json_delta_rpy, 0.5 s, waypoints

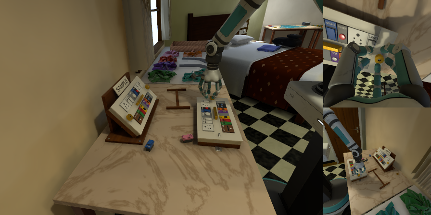R 436 -298 866, 0 0 -100, -59 -81 0, 42, tips 0 -29 147, 27 -10 146, 17 23 146, -16 24 146, -29 -9 146. Base. Camera 541 583 1294, 17 -84 -51, -99 -17 -5

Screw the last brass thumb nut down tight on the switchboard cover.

{"arm": {"position": {"x": 64.3, "y": 45.5, "z": 27.3}, "rotation": {"roll": 0.0, "pitch": 0.2, "yaw": 44.2}, "thumb": {"thumb_x": 0.0, "thumb_y": -0.3, "thumb_z": 0.0}, "index": {"index_x": 0.5, "index_y": 1.0, "index_z": 0.7}, "middle": {"middle_x": -0.2, "middle_y": 0.6, "middle_z": -0.1}, "ring": {"ring_x": -0.5, "ring_y": -0.7, "ring_z": 0.2}, "little": {"little_x": 0.0, "little_y": -0.1, "little_z": -0.2}}, "base": {"forward": 0.0, "left": 0.1, "turn_left": 0.0}}
